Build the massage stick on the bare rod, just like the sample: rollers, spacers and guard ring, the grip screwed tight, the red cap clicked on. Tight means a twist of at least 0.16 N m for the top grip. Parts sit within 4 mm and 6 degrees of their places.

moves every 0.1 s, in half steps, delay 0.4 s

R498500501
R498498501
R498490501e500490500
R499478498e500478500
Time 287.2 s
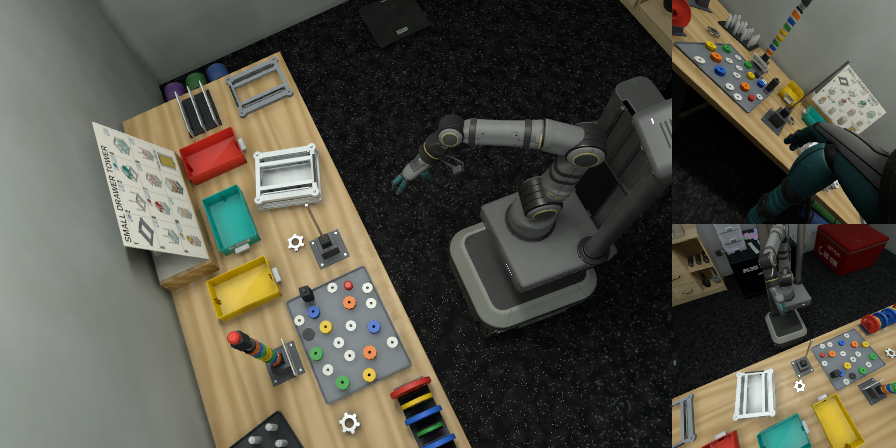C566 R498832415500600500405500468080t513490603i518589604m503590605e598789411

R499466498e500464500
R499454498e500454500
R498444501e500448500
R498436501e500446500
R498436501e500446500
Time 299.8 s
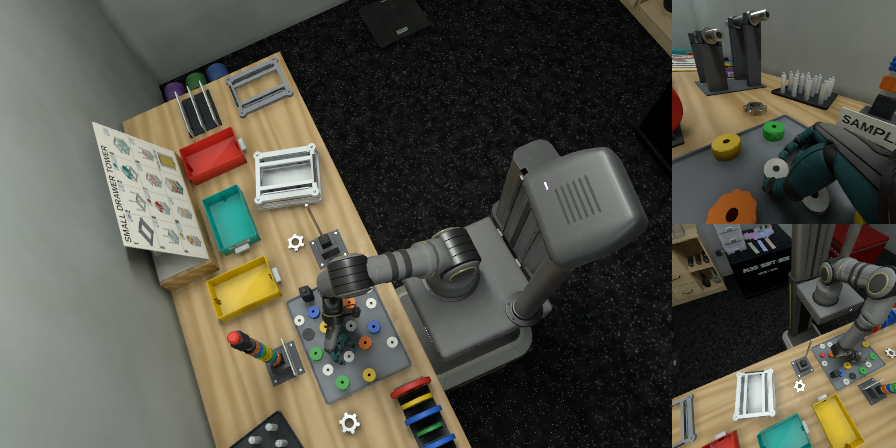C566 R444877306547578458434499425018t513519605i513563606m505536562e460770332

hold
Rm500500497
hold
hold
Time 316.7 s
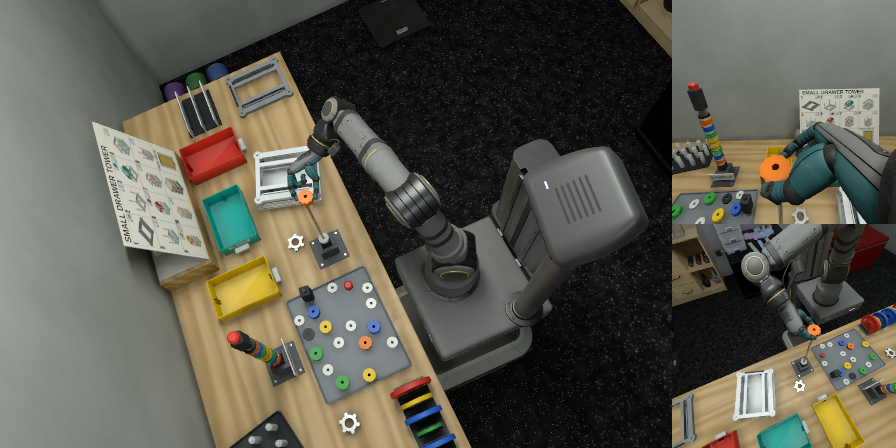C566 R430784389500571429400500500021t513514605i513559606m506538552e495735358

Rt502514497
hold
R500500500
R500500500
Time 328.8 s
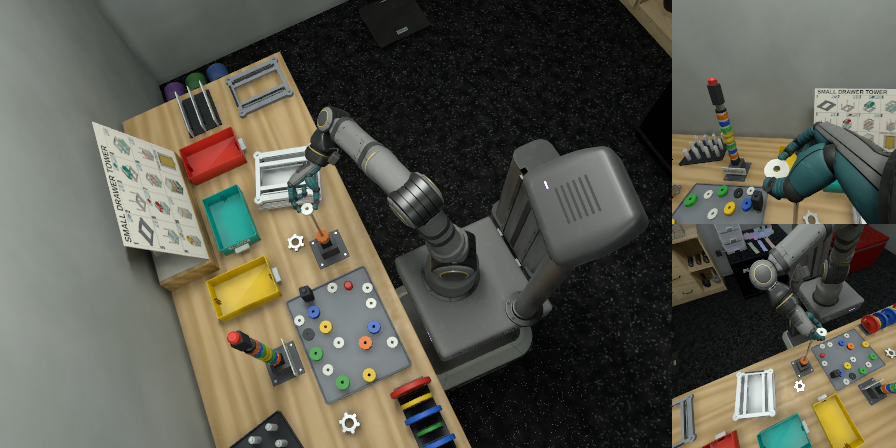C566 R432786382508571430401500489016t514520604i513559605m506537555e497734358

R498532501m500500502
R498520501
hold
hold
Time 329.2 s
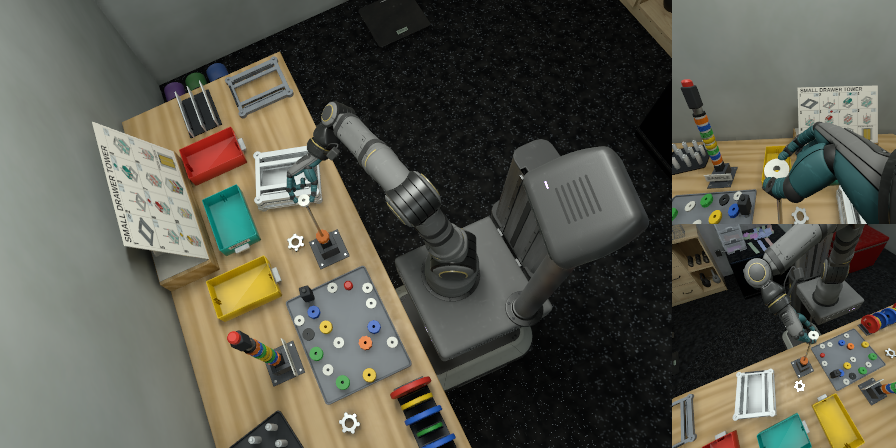C566 R430787388499571429400500501016t514519604i513559605m506537555e496735359

hold
hold
R499502498
R500504497
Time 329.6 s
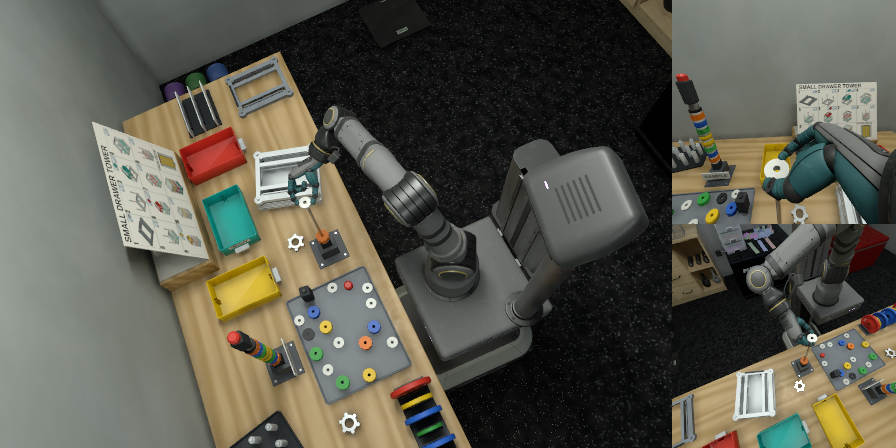C566 R429791389499571429400500502016t514519604i513559605m506537556e494736359

R500506497
R499508498e492504496
R499512498
R497514500
R498516501
R498522501
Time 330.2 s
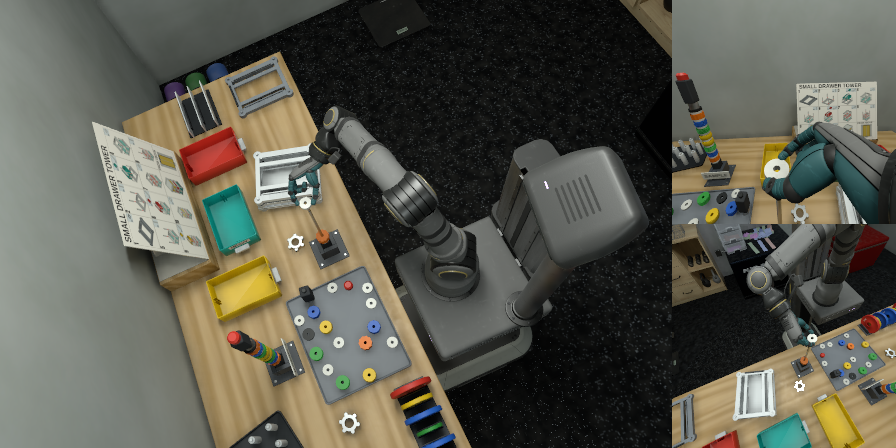C566 R430792388499571429400500502016t514519604i513559605m506537557e494735359

R500530500
R499540498
R499554498
R499568498
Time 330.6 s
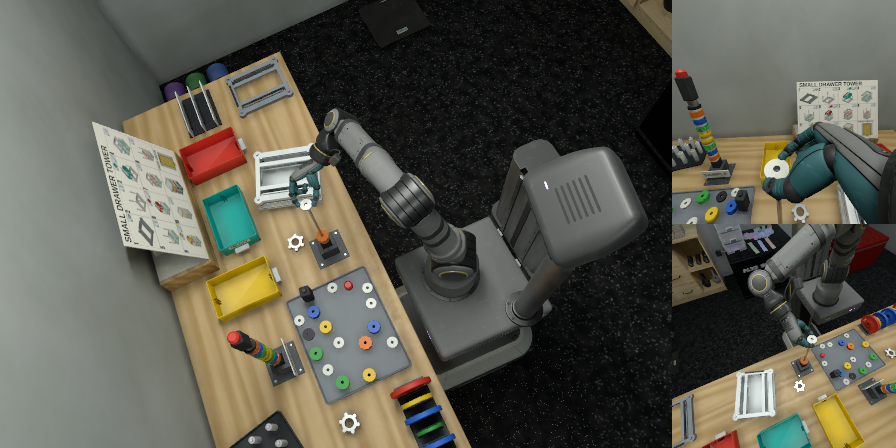C566 R429794388499571429400500502016t514519604i513559605m506537557e492736359

R500586500
R500600500
R499610498
R500614500
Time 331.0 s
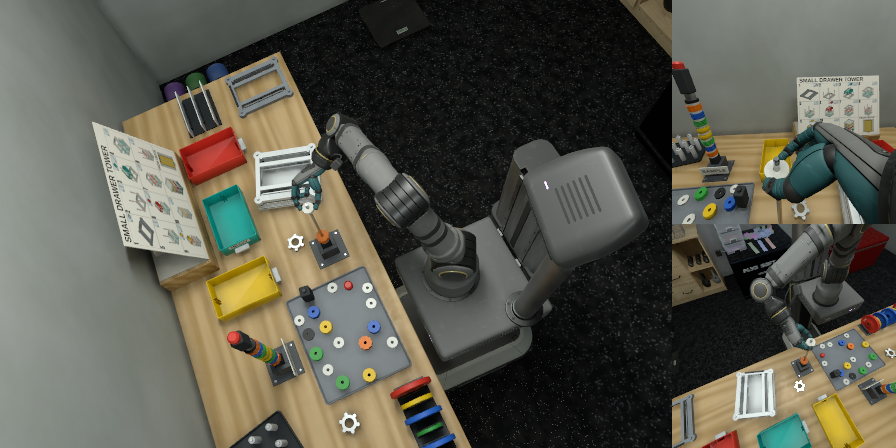C566 R430799388499571429400500502016t514519604i513559605m506537557e490738360

R500616500t500505499i500495499e437554525
R500614500t500506499i500494499
R499604498t500507499i500493499m500500499
R500592500m500500498
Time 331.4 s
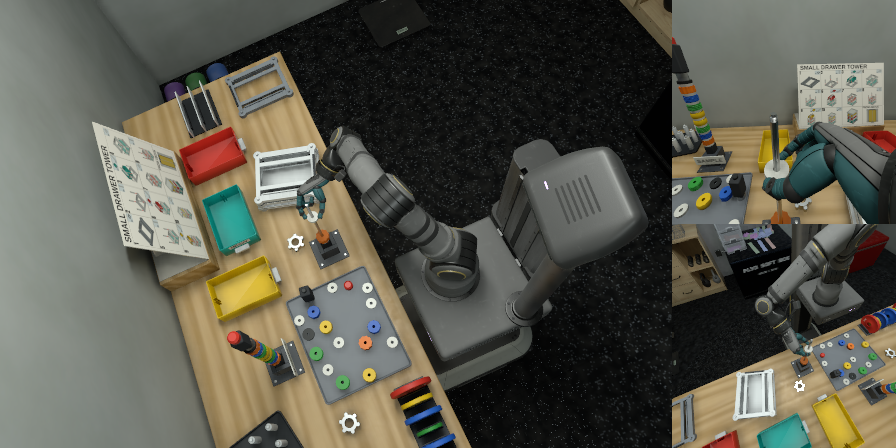C566 R429816388499570429400500502016t514519604i513559605m506537557e482742363

R500572500
R500556500
R499536498
R499524498t500505499i501495499
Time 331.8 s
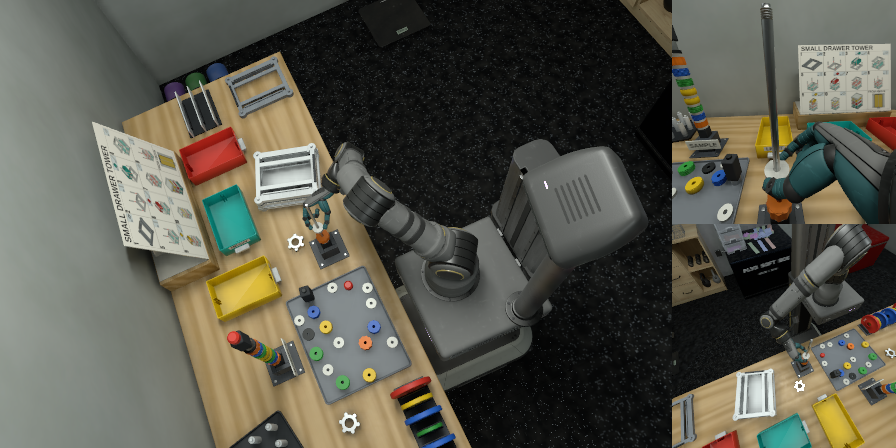C566 R429835388499570429400500502016t513519604i512559605m506537556e472752367

Rt500504499i501496499m500500501
hold
Rm500500502
hold
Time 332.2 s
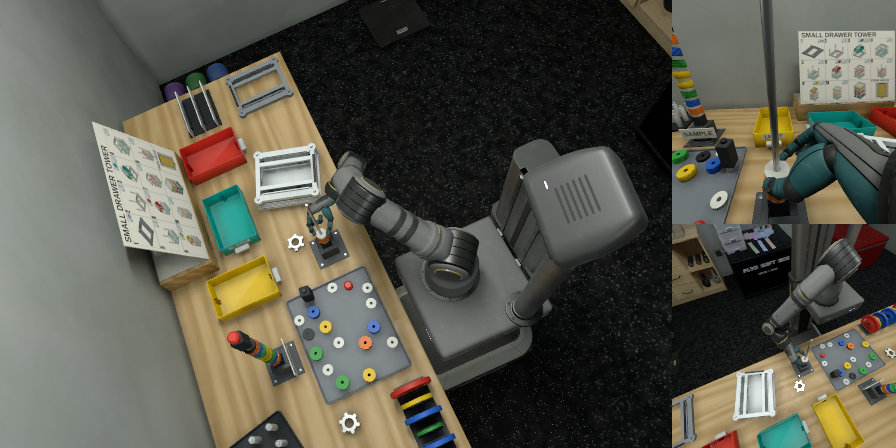C566 R429846388499571429400500502016t513519604i512559605m506537555e468758371

hold
Rt500502500i500498500
R500498503t500500501i500499500m500500499
R499494516t500499500i500501500
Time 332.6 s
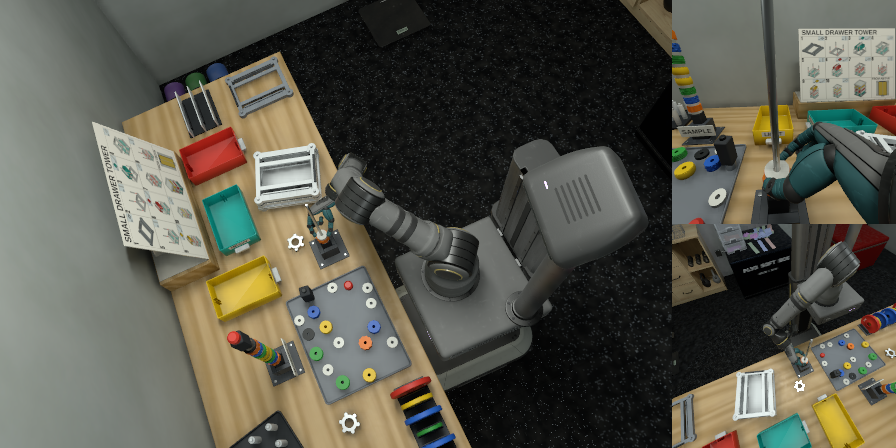C566 R429847388499571429400500502016t513519604i513559605m506537556e467759371

R500492532t500499500i500502500
R506486547501498502500t500498499i500503500
R512484555501494502500t500493500i500507500m500500503
R521482544503488500500t500493500i500507500m500500504
R533484523504480499500m500500505
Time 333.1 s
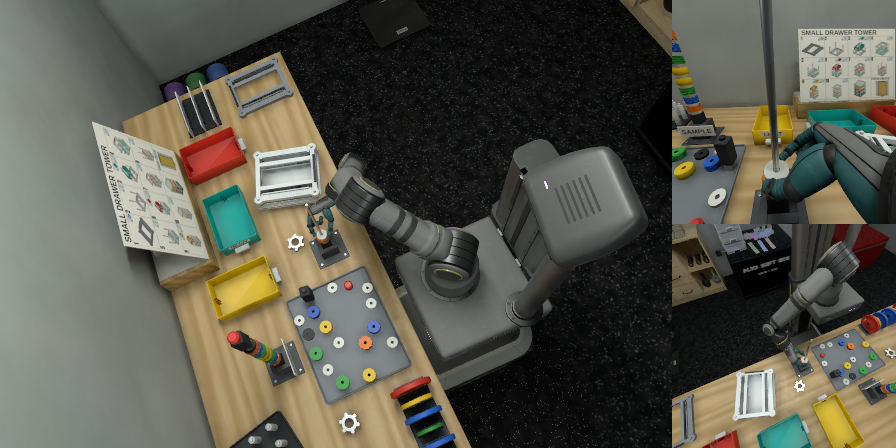C566 R429847389499571429400500502018t513518605i513560605m506537556e467759371

R550486492507470500500i500503500e501496494
R565488464508458501500m500500502
R576492437511448502500
R580494415512442504500m500500501
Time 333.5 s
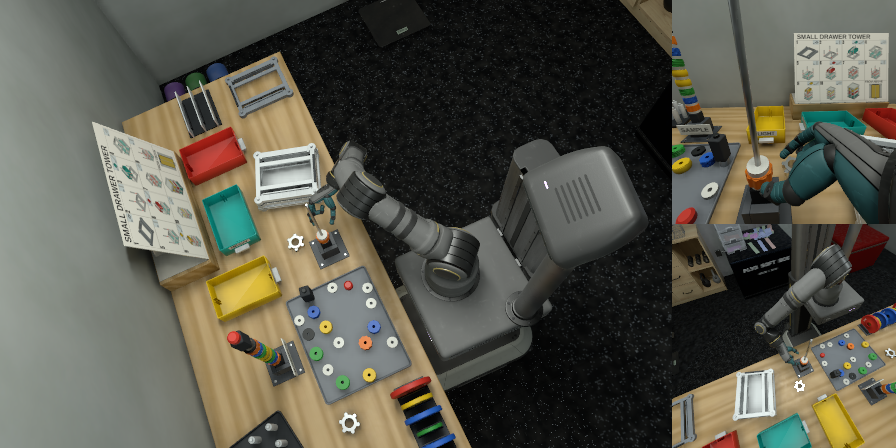C566 R431845397500571430400500499026t513513604i512566605m506537558e468761376

R578500402512438504500
R572504394512436506500
R566506391512434506500e516464435
R559510388510434508500
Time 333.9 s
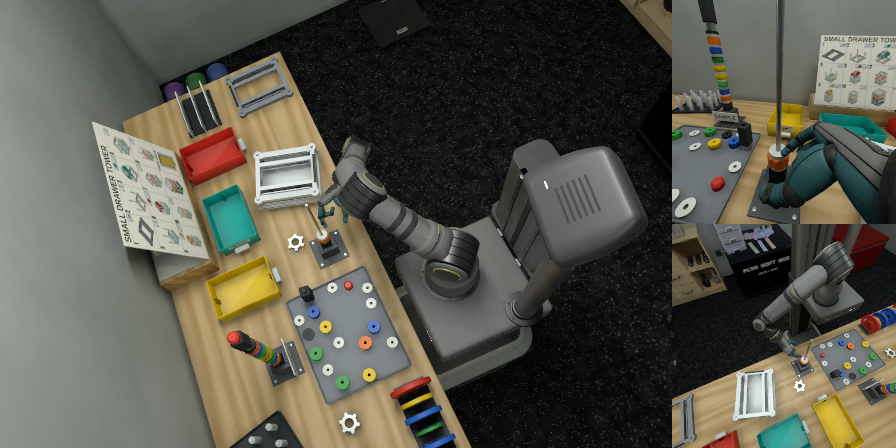C566 R442843393514575435402500478029t513511604i512568605m506537561e468759373

R552512389510434508500
R546514388507434507500
R538516390506434508500
R531520393505434507500
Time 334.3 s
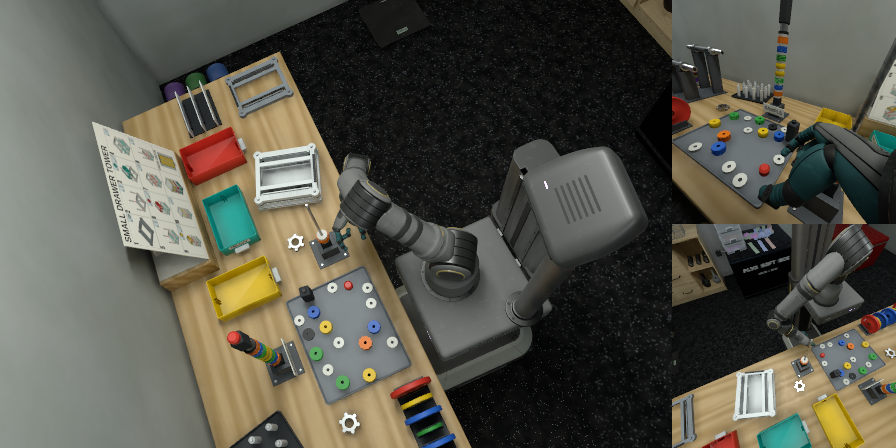C566 R453843379531579447414500449029t513510604i512569605m506537562e471752364

R520522399503436505500
R512526402501436502500e496506442
R503528406498436501500e487518439
R494532411500436500500
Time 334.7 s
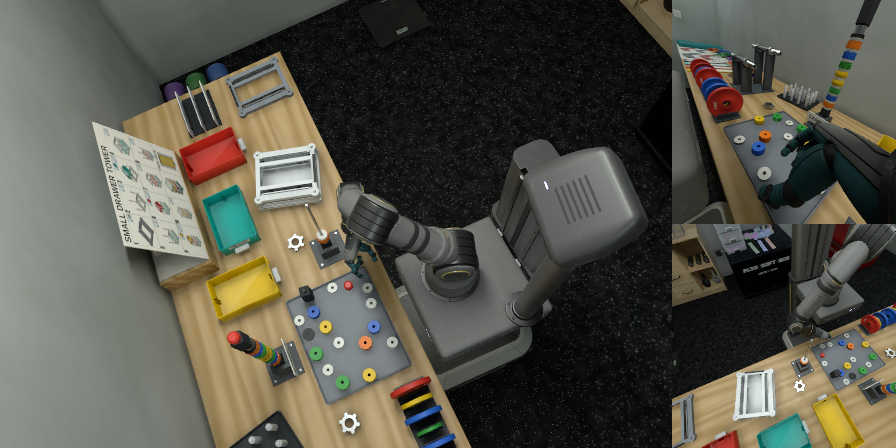C566 R462846361543584467439500421029t513510604i512569605m506537562e475746354

R490536419499440498500
R484540428500444497500
R483548441499452496500
R484556453499462496500
